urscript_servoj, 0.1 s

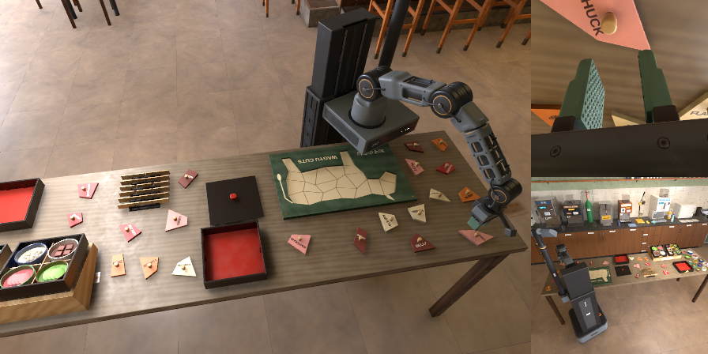R joints -4 63 65 0 53 9, 642 43 64, 0 0 -100, -8 -100 0, 32. Torso joints 564. Base. Camera 843 -962 1148, -55 32 -77, 51 86 0
servoj([-0.0739, 1.0998, 1.1266, -0.0004, 0.9165, 0.1495])
rq_move(167)
set_torso([0.564])
set_base([0.000, 0.000, 0.0000])

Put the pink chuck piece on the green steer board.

servoj([-0.0745, 1.2151, 0.9719, -0.0005, 0.9560, 0.1502])
rq_move(194)
set_base([0.000, 0.000, -0.0001])
